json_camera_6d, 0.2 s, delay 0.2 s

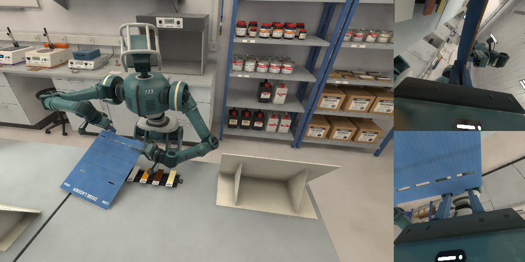R -461 -8 1039, 17 42 89, -92 -26 29, 40. L -312 81 976, -92 -26 30, -12 -52 -84, 3. Base. Camera 751, 2 -82 -57
{"right": {"position": [-0.461, -0.008, 1.039], "rotation": [-0.359, 0.869, -0.341, -0.919, -0.264, 0.294], "gripper": 0.040}, "left": {"position": [-0.312, 0.081, 0.976], "rotation": [-0.374, 0.813, -0.445, -0.125, -0.520, -0.845], "gripper": 0.003}, "base": [0.000, 0.000, 0.000]}

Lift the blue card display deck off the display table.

{"right": {"position": [-0.467, -0.031, 1.042], "rotation": [-0.358, 0.869, -0.342, -0.916, -0.256, 0.310], "gripper": 0.040}, "left": {"position": [-0.312, 0.081, 0.976], "rotation": [-0.374, 0.813, -0.446, -0.123, -0.520, -0.845], "gripper": 0.000}, "base": [0.000, 0.000, 0.000]}
